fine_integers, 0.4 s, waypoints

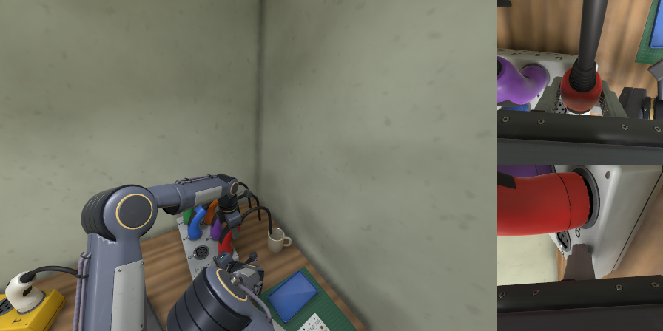R 468 158 924, 52 66 -54, -34 -42 -84, 0. L 544 95 1024, 2 -5 -100, -85 -53 1, 50. Base. Camera 58 4 1610, 86 5 -51, 5 -100 0
46820,15761,92414,-20487,7140,-3863,0,54440,9482,102426,27147,-15022,675,4958,0,0,0

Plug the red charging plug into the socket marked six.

46655,15372,90762,-20911,7314,-3793,0,53901,9842,100508,27139,-15113,261,3968,8,14,-4
